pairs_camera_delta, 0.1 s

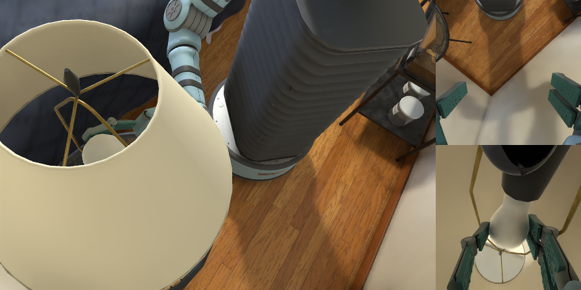R -157 11 486, -47 26 -84, 60 80 -9, 58. L 520 29 565, -15 38 91, 97 -13 21, 120. Camera 1534, 15 -38 -91

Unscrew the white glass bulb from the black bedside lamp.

R: position x=-1 y=+0 z=+0 rotation rx=+1.2 ry=-3.0 rz=-7.3 grip=-3 | L: position x=+0 y=+0 z=+0
